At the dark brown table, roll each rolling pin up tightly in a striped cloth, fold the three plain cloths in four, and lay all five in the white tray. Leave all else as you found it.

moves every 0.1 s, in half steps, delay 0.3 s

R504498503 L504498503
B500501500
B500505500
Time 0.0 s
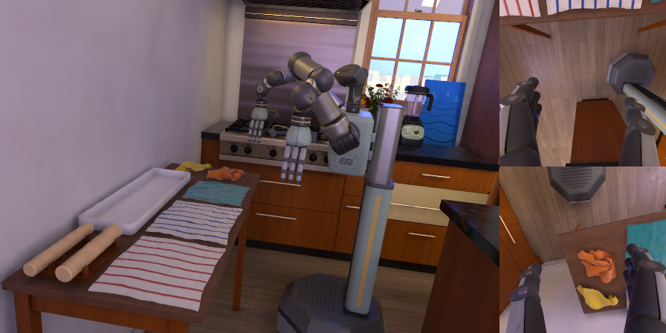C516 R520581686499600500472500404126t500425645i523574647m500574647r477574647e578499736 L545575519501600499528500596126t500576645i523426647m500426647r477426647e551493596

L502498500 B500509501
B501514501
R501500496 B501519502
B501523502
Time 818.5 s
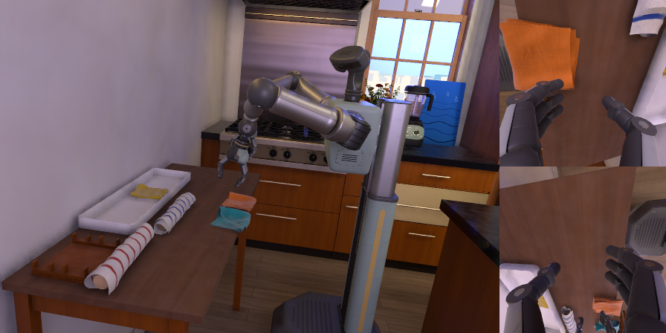C516 R505600671478597495597521485070t500455645i523543646m500543646r477543647e567511729 L495615602476597504404475514059t500540645i523463646m500463646r477462647e519519532

B492506500
hold
hold
hold
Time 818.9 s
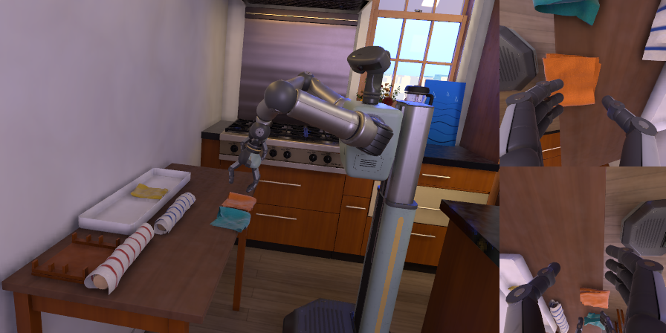C516 R513601662478598495597521484070t500455645i523543646m500543646r477543647e575511720 L503615593476597504404475514059t500540645i523463646m500463646r477462647e527519523

L507494495
hold
hold
hold
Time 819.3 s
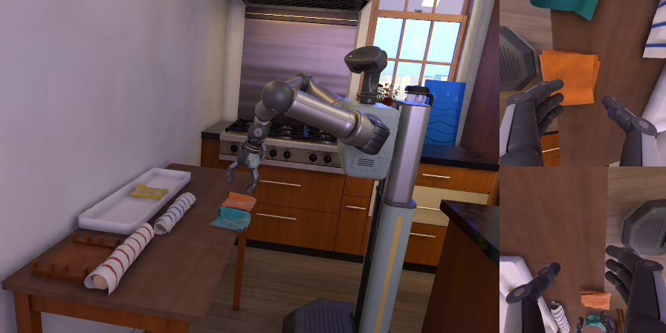C516 R512601664479598494597520484070t500455645i523543646m500543646r477543647e575511720 L502615594476597503404476514059t500540645i523463646m500463646r477462647e527519523

hold
hold
L521506497501500506500
L537512493502500512500
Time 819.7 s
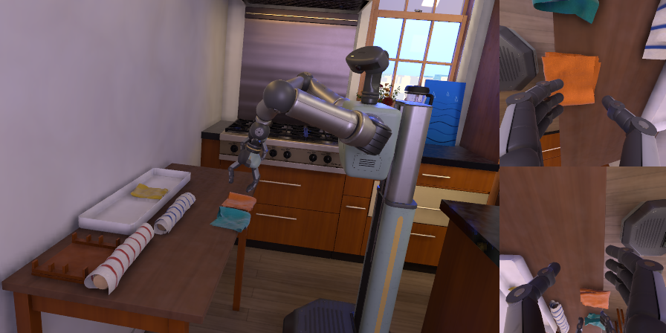C516 R512601663479598495597520484070t500455645i523543646m500543646r477543647e575511720 L502615594476597504404476514059t500540645i523463646m500463646r477462647e527519523

L540516491502500516500
L537516493502500516500
L535516495502500514500
L531518494502500514500e497492520
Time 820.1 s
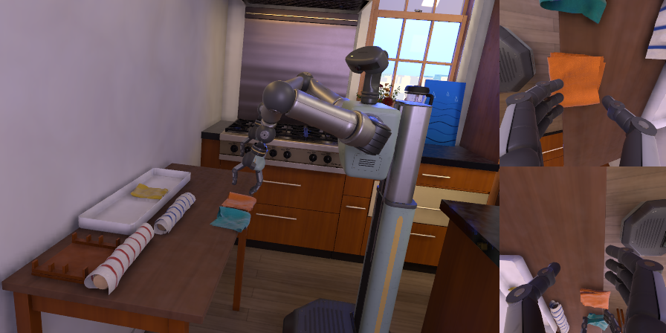C516 R512601663479598495597520484070t500455645i523543646m500543646r477543647e575511720 L508618593468595505406468514059t500540645i523463646m500463646r477462647e527520523

L527518496502500516500e497484534
L525514497502500518500e495490538
L523514497504500519500e494500542
L521516497504498517500e494504548
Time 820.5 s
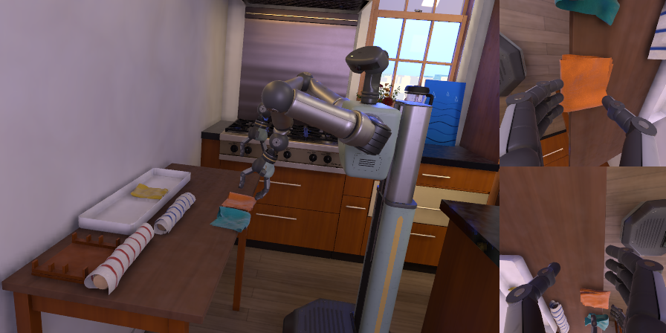C516 R512601663479598495597520484070t500455645i523543646m500543646r477543647e575511720 L514622592457590506411457513059t500540645i523463646m500463646r477462647e526518528

L519516496502500518500e495500564
L517516496502500518500e502494579
L514516498502500518500e505492585
L510516499502500516500e507502584
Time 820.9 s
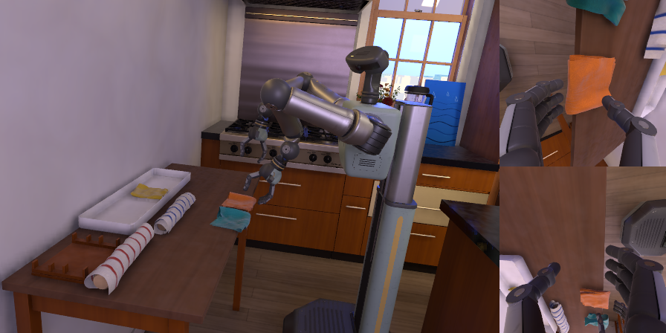C516 R512601663479598495597520484070t500455645i523543646m500543646r477543647e575511720 L518625591445583508418445512059t500540645i523463646m500463646r477462647e525518540

L506518499502500514500e508510576
L502520498502500512500e509514570
L500520498503498510500e510518562
L500520498501500510500e512520560
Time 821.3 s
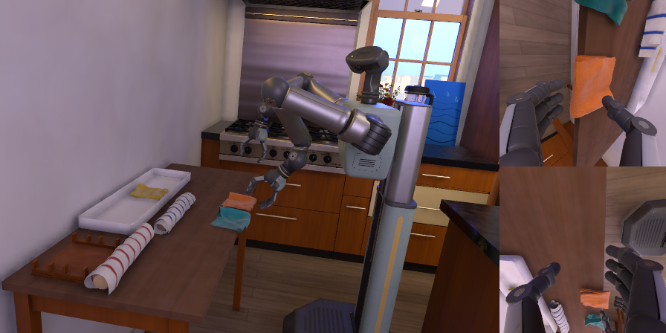C516 R512601663479598494597520484070t500455645i523543646m500543646r477543647e575511720 L519629591435575509425434511059t500540645i523463646m500463646r477462647e527518559

L498518498501500508500e508520543
L496510499501500506500
L490506499
L484502500
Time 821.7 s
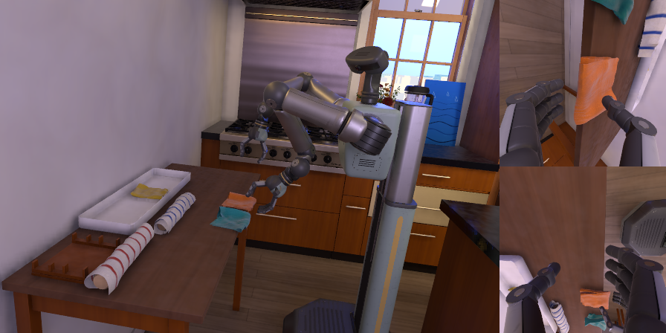C516 R512601663479598494597520484070t500455645i523543646m500543646r477543647e575511720 L518633591430570510431429510059t500540645i523463646m500463646r477462647e530522572

L478498501
L475498503
L477498503
L484498502
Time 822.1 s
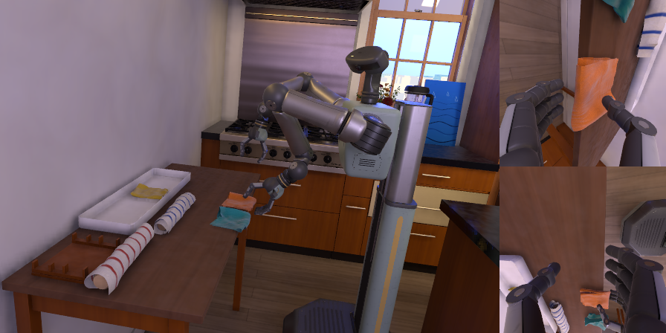C516 R512601663479598494597520484070t500455645i523543646m500543646r477543647e575511720 L514634592429569510431428510059t500540645i523463646m500463646r477462647e529522569

L492496499
L496492497
L500486498
L502484498
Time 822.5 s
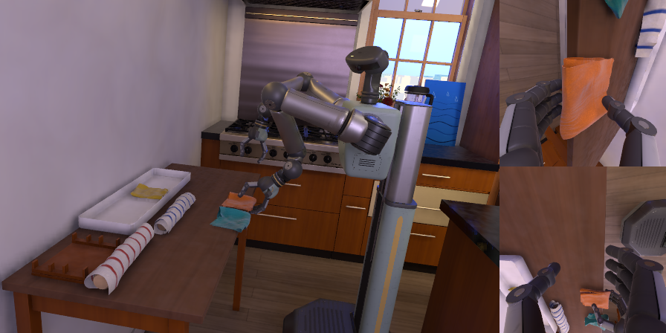C516 R512601663479598494597520484070t500455645i523543646m500543646r477543647e575511720 L510634592429569510431428510059t500540645i523463646m500463646r477462647e527521563

hold
L502496498
hold
hold
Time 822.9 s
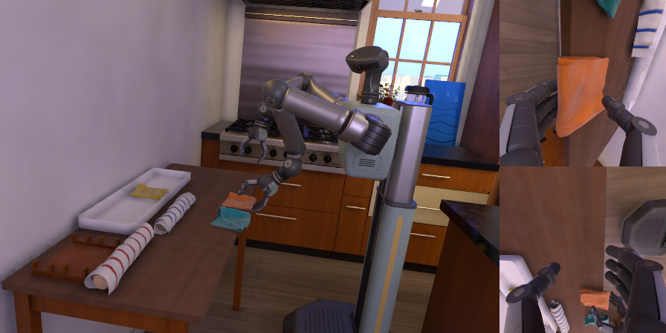C516 R512601663479598494597520484070t500455645i523543646m500543646r477543647e575511720 L510631592429569510431428510059t500540645i523463646m500463646r477462647e528519562

Lt500498500i500502500m500501500r500502500
L504500499t500495500i500505500m500505500r500505500
L506500497
L506500497t500495500i500505500r500505500
L506502497t500495500i500505500m500504500r500505500
L506502499t500495500i500505500m500504500r500505500
L506500499t500495500i500505500m500504500r500505500
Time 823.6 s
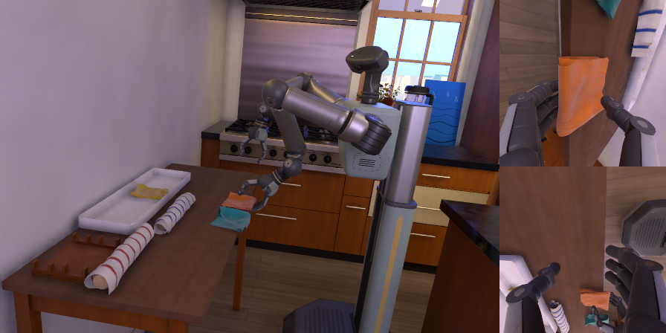C516 R512601663479598494597520484070t500455645i523543646m500543646r477543647e575511720 L510631592429569510431428510052t500536645i523466646m500466646r477466647e528519562

L506500497t500495500i500505500m500504500r500505500
L506500497t500495500i500505500m500504500r500505500
L506500499t500495500i500505500m500504500r500505500
L506500499t500495500i500505500m500504500r500505500
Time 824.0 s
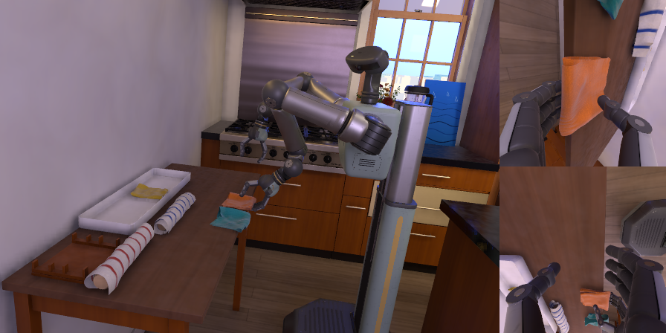C516 R512601663479598494597520484070t500455645i523543646m500543646r477543647e575511720 L511632592429569510431428510043t500531645i523472646m500470646r477471647e528520564

Lt500495500i500505500m500504500r500505500
L504500497t500495500i500505500m500504500r500505500
L506500497t500495500i500505500m500504500r500505500
Lt500495500i500505500m500504500r500505500
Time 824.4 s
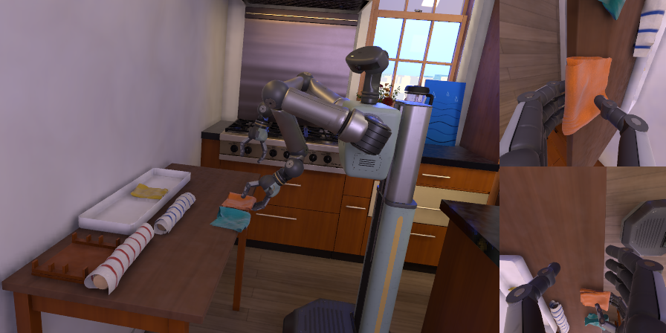C516 R512601663479598494597520484070t500455645i523543646m500543646r477543647e575511720 L512632592429569510431428510033t500526645i523478646m500475646r477477647e528520565

L506500499t500495500i500505500m500504500r500505500
Lt500495500i500505500m500504500r500505500
L506502497t500495500i500505500m500504500r500505500
L506502497t500495500i500505500m500504500r500505500
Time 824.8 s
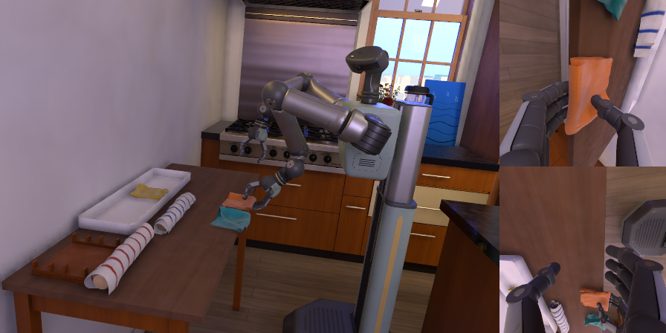C516 R512601663479598494597520484070t500455645i523543646m500543646r477543647e575511720 L513632592429569510431428510023t500520645i523483646m500479646r477483647e528521566

L506502497t500495500i500505500m500504501r500505500
L504502499t500495500i500505500m500504501r500505500
Lt500495500i500505500m500504500r500505500
Lt500495500i500505500m500506500r500506500
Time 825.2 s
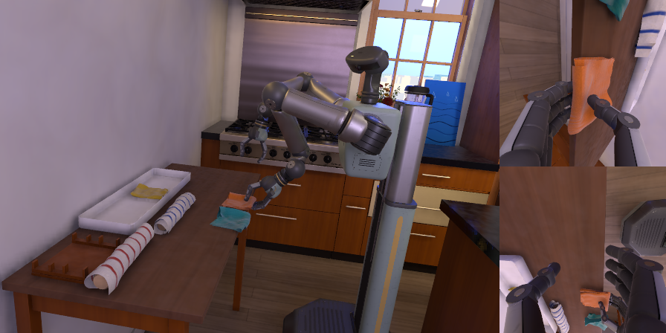C516 R512601663479598494597520484070t500455645i523543646m500543646r477543647e575511720 L513633592429569510431428510013t500515645i523489647m500484646r477488647e528522567

Lt500495500i500500499m500506500r500506500
Lt500495500i500499500m500505500r500501500
Lt500494500m500506500r500501499
L500500498t500493499m500507499
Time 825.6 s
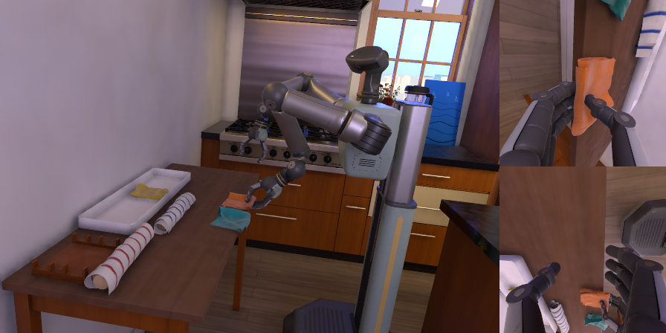C516 R512601663479598494597520484070t500455645i523543646m500543646r477543647e575511720 L514633592429570510431428510004t500510645i523492647m500489647r477493647e528522567

Lt500498499m500508499
Lt500495498i500503499m500505498r500503499
Lt500491496i500505498m500507497r500505498
Lt500490496r500505498
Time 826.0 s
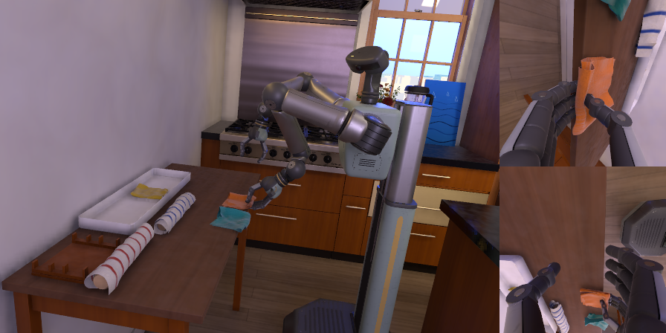C516 R512601663479598494597520484070t500455645i523543646m500543646r477543647e575511720 L514633592429569510431428510001t500510647i523490647m500491649r477492647e528522567

Lm500507497
hold
hold
hold
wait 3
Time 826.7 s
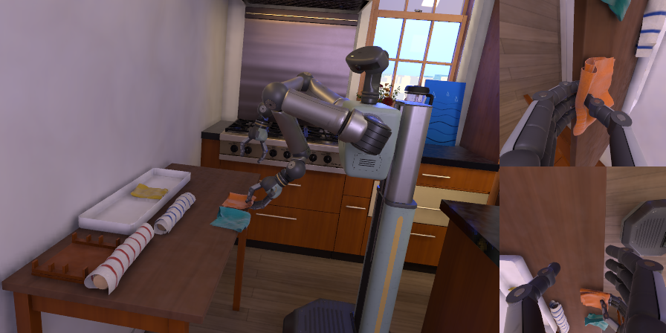C516 R512601663479598494597520484070t500455645i523543646m500543646r477543647e575511720 L514633592429569510431428510001t500509646i523492647m500490649r477493647e528522567

hold
L498488498499498496500
L496476497499498492500
L492468499499500492500
L492468499499502492500r500504499
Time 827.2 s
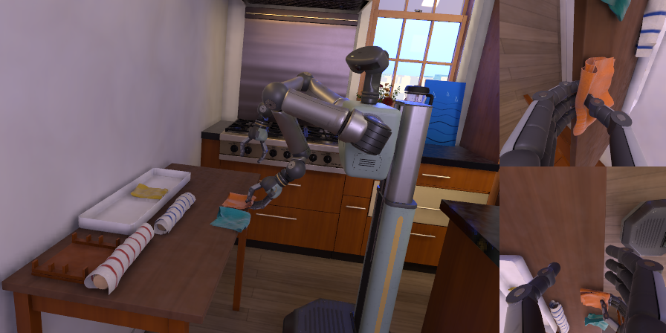C516 R512601663479598494597520484070t500455645i523543646m500543646r477543647e575511720 L514632592430570510430429510001t500508646i523492647m500490649r477492647e528521565

L492470501499500492500t500490496i500503499m500509497r500504499e505462446
L492470501499500492500t500490495m500509496e509464451
L492468501499500492500t500489495i500504498m500510496r500504498
L490468501499500490500
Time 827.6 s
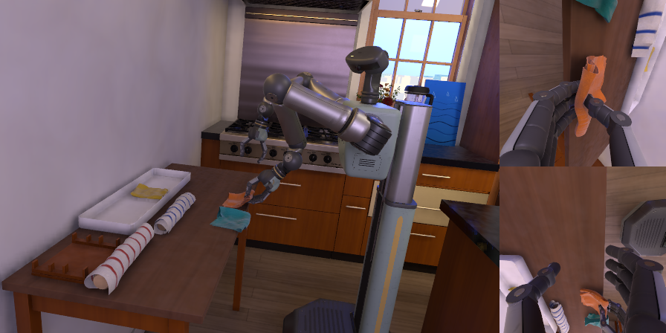C516 R512601663479598495597520484070t500455645i523543646m500543646r477543647e575511720 L512626592434575509426434511001t500508646i523493646m500489649r477495647e529512554

L488468500499500490500t500489495
L488466498500500488500i500503499
L486466500498500488500
L484464502498500488500
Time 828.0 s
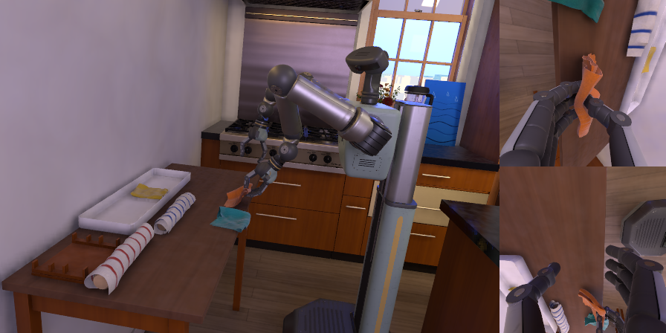C516 R512601663479598494597520484070t500455645i523543646m500543646r477543647e575511720 L509620592440580508421440511001t500507646i523494646m500489649r477497646e531506543

L483464504500500488500
L482464502500500488500
L480464501498500488500
L479466503498500488500e512484483
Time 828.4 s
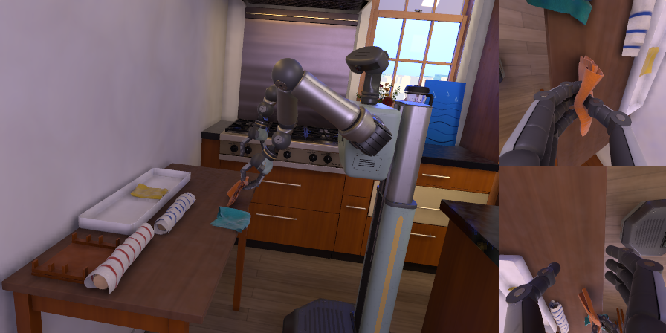C516 R512601663479598494597520484070t500455645i523543646m500543646r477543647e575511720 L506612593448585507416448512001t500507646i523495646m500489649r477497646e534501534

L479470503498500488500
L477472503498502488500
L475472505495512491500
L473474506493520493500
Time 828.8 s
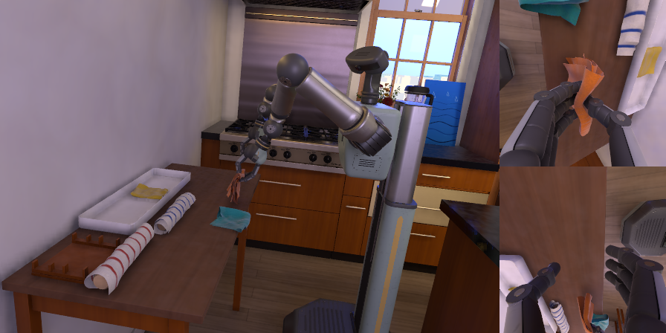C516 R512601663479598495597520484070t500455645i523543646m500543646r477543647e575511720 L501605594457590506411456513001t500507646i523495646m500489649r477497646e536498529

L471474506491524493500
L468474510491526495500
L466474512491526495500
L466476514491524495500
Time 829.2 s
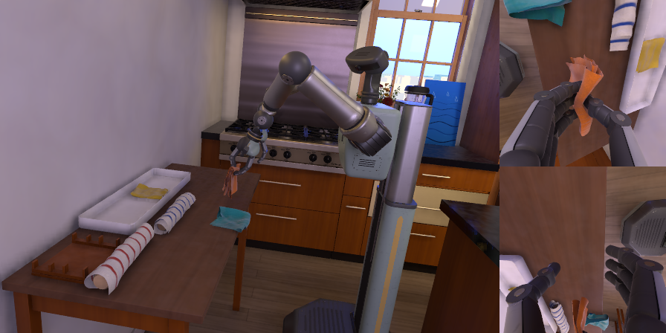C516 R512601663479598495597520484070t500455645i523543646m500543646r477543647e575511720 L495600596464593506411464526001t500507646i523495646m500489649r477497646e537497528

L464478513491524495500
L464480515491526495500
L464482515489526492500e498496542
L464484515489524492500e498498548
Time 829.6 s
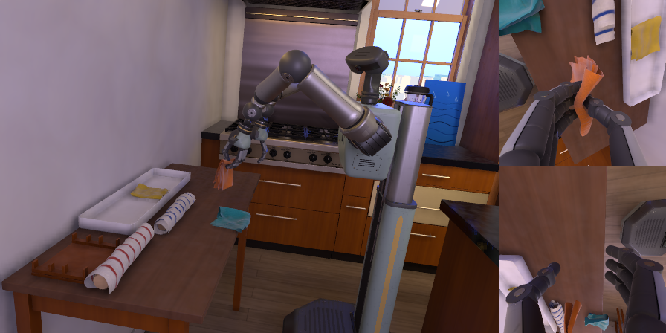C516 R512601663479598495597520484070t500455645i523543646m500543646r477543647e575511720 L487595599470595506416470545001t500507646i523495646m500489649r477497646e538496532

L464488515491524495500
L468494514493526495500e487516539
L468496514494526497500e484522530
L470498512494526501500e488520529
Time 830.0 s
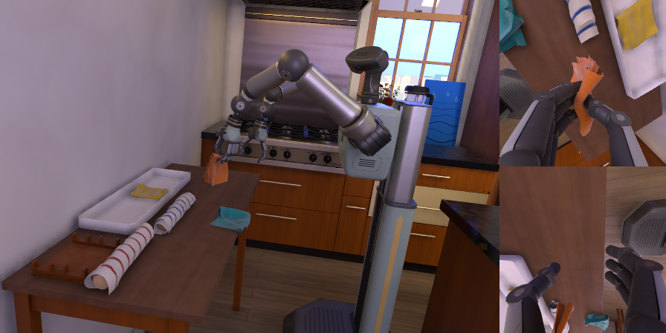C516 R512601663479598495597520484070t500455645i523543646m500543646r477543647e575511720 L479592603476597504425479563001t500507646i523495646m500489649r477497646e537495541

L470498512496526503500
L472498514496528503500e490518527
L472498514496528501500e486524526
L472500514496526501500e488524529
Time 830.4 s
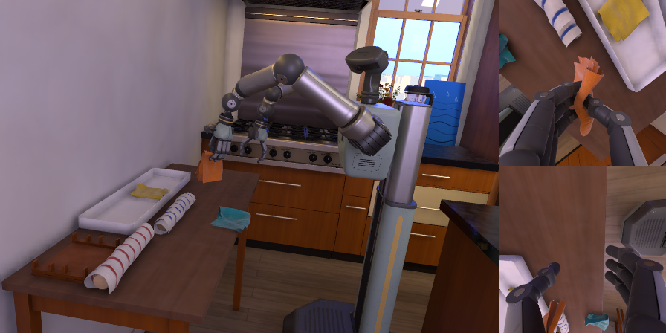C516 R512601663479598495597520484070t500455645i523543646m500543646r477543647e575511720 L471592606477597504439483577001t500507646i523495646m500489649r477497646e535499547

L470500514498526502500e488524529
L472498514498526502500e488526529
L472498514496526501500e492526533
L474498515496528501500e493526537
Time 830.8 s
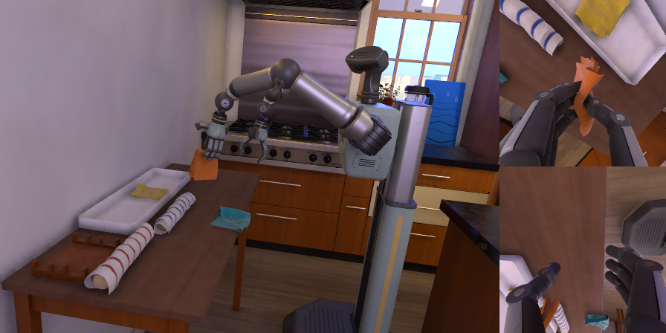C516 R512601663479598494597520484070t500455645i523543646m500543646r477543647e575511720 L465592610478597506457485589001t500507646i523495646m500489649r477497646e533503552

L474498515496528501500e493530537
L474498515496526501500e492534541
L474500517496526501500e496536546
L474500515496526501500e500534548
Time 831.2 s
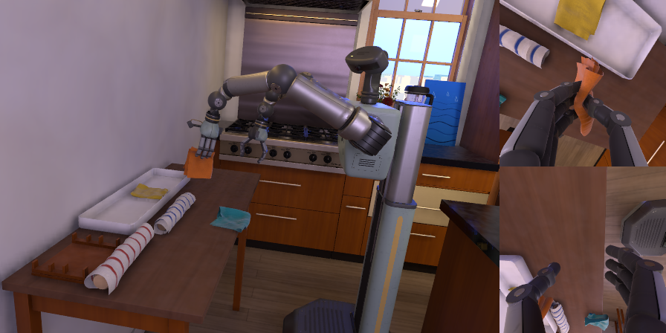C516 R512601663479598495597520484070t500455645i523543646m500543646r477543647e575511720 L458592614479597507477488596001t500507646i523495646m500489649r477497646e531508559

L474500515498526502500e501536553
L474498517497528504500e504538559
L476500517496528503500
L478498515498524502500
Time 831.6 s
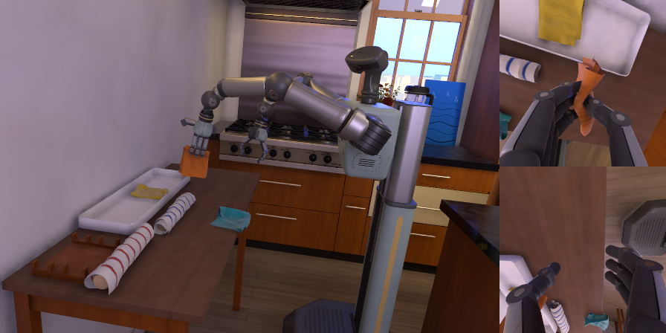C516 R512601663479598495597520484070t500455645i523543646m500543646r477543647e575511720 L452592618480598509496490599001t500507646i523495646m500489649r477497646e531514568

L489498509498516502500
L498498500
hold
hold
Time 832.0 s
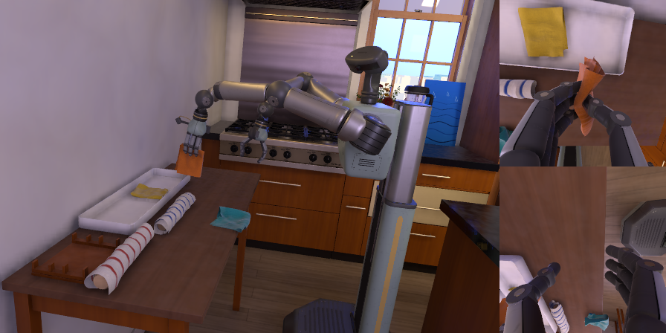C516 R512601663479598494597520484070t500455645i523543646m500543646r477543647e575511720 L446592622480598510514493599001t500507646i523495646m500489649r477497646e533522578

hold
hold
L506500497
hold
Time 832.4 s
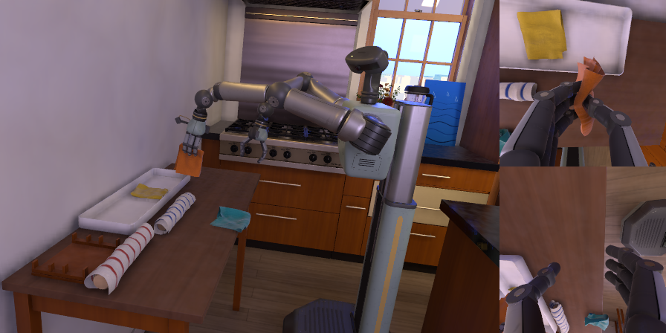C516 R512601663479598495597520484070t500455645i523543646m500543646r477543647e575511720 L446591622480598510515493599001t500507646i523495646m500489649r477497646e533522578

hold
L505498495
hold
hold
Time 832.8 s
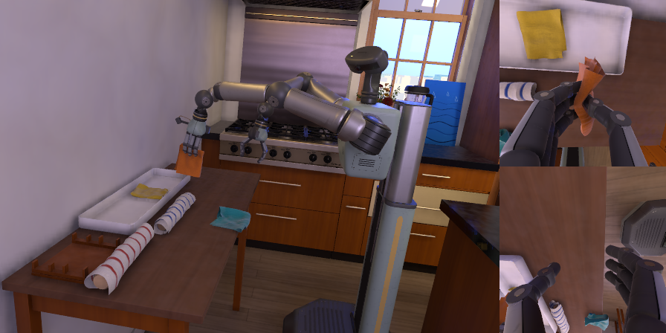C516 R512601663479598494597520484070t500455645i523543646m500543646r477543647e575511720 L447592622480598510515493599001t500507646i523495646m500489649r477497646e533521578

hold
B504498500
B514492500
B526484500
L496506503500500498500 B536478500
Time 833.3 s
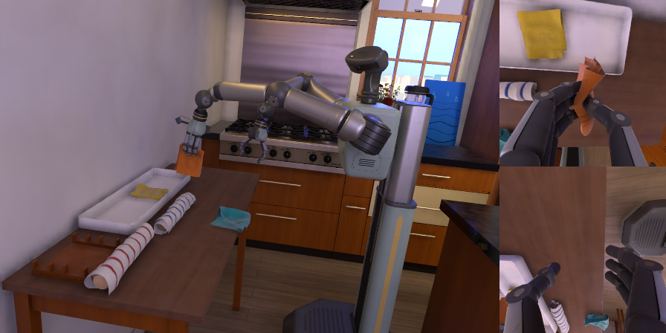C516 R512601663479598494597520484070t500455645i523543646m500543646r477543647e575511721 L447592622480597510514493599001t500507646i523495646m500489649r477497646e532521578

B541475500
B542475500
B537478500
B529483500
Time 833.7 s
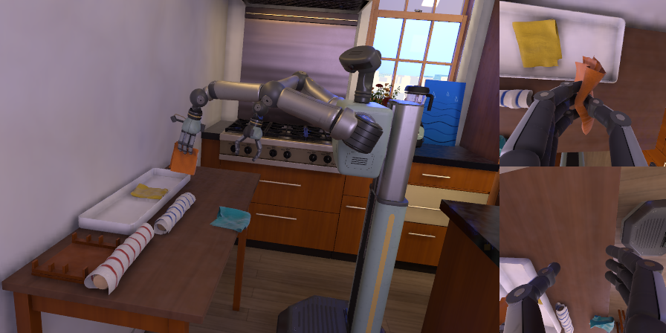C516 R501601672479598495597520484070t500455645i523543646m500543646r477543647e562511731 L436592630480598510514493599001t500507646i523495646m500489649r477497646e519522589

B517490500
hold
hold
hold
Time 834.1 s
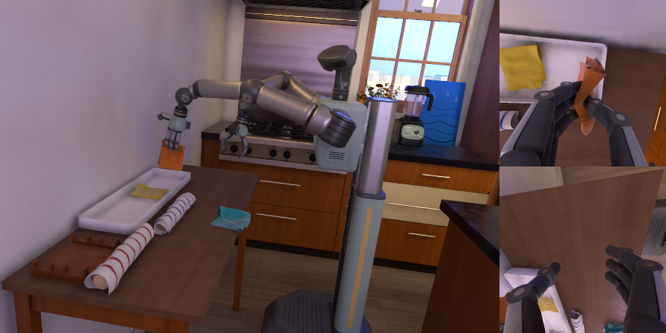C516 R487602684479598494597520484070t500455645i523543646m500543646r477543647e550511741 L421592642481598510514493599001t500507646i523495646m500489649r477497646e508521598

hold
hold
hold
hold
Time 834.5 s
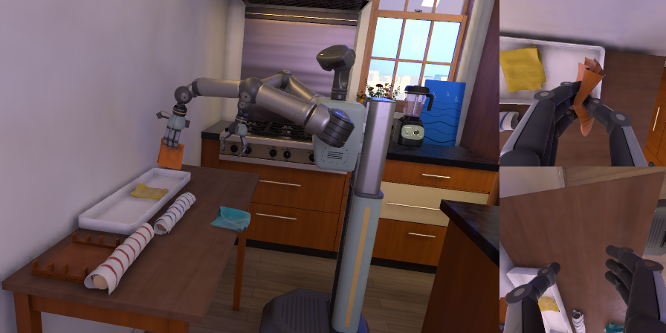C516 R488600683478597495597521484070t500455645i523543646m500543646r477543647e551511740 L422591641480597510514493599001t500507646i523495646m500489649r477497646e508521598

hold
hold
hold
hold
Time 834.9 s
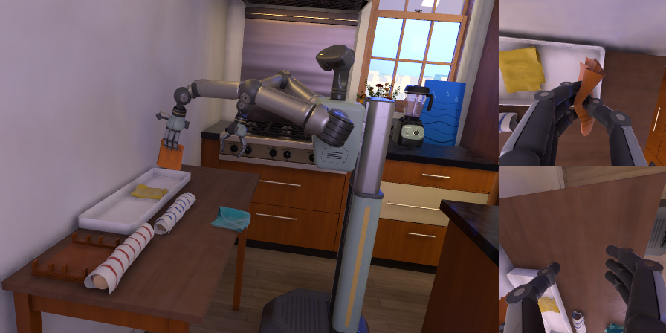C516 R487601684479598494597520484070t500455645i523543646m500543646r477543647e550511741 L421592642481598510514493599001t500507646i523495646m500489649r477497646e508521598

hold
hold
hold
hold
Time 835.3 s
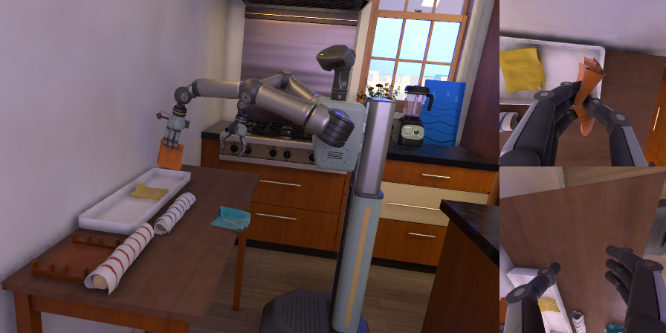C516 R487601684479598494597520484070t500455645i523543646m500543646r477543647e550511740 L422592642480598510514493599001t500507646i523495646m500489649r477497646e508522598

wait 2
L503512496502504500500
L501524496502506500500
L501528496504508501500
L501528496504508501500
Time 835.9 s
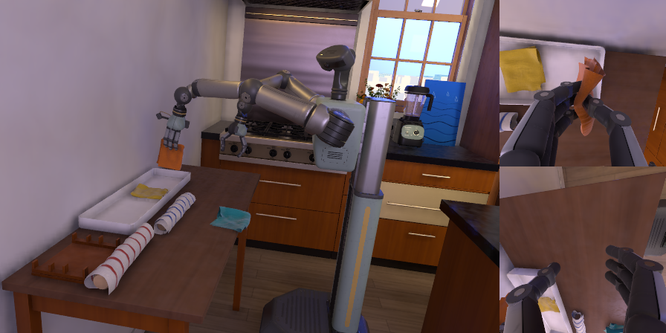C516 R487601684479598494597520484070t500455645i523543646m500543646r477543647e550511740 L422592642480598510515493599001t500507646i523495646m500489649r477497646e507522597

L501528494504508501500
L501524496504508503500
L503522494502506502500
L503522494504506501500
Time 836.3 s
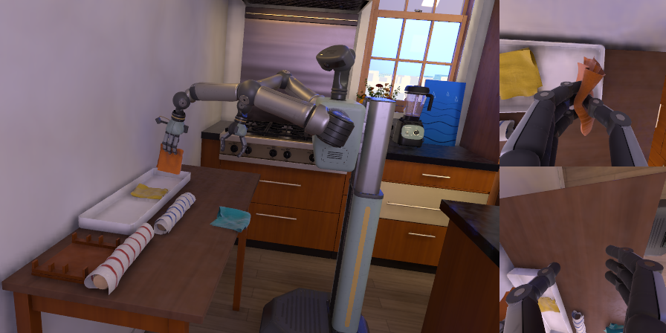C516 R487601684479598494597520484070t500455645i523543646m500543646r477543647e550511740 L421599642481597513521490597001t500507646i523495646m500489649r477497646e505524594

L501520490506504499500
L502518486508502499500e487522478
L500518482510500499500
L501516478510500499500
